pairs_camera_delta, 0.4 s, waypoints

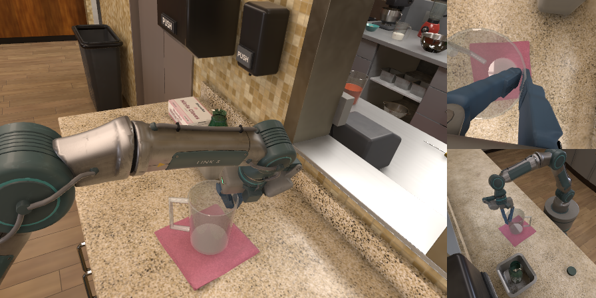R 24 130 757, -25 54 81, 95 -5 32, 2. Camera 668, 9 -82 -57

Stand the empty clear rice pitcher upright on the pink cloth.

position x=-4 y=+10 z=+6 rotation rx=-0.1 ry=-0.1 rz=+0.2 grip=-2
